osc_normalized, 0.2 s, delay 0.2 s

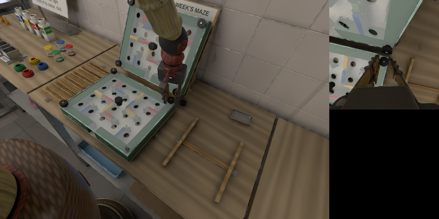R 624 3 949, 15 5 -99, 40 -92 1, 30. Base. Camera 220 -294 1453, 51 41 -76, 67 -74 5

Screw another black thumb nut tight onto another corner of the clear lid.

[-0.004, 0.008, -0.023, -0.021, 0.080, -0.015, 0.40, 0.000, 0.000, 0.000]
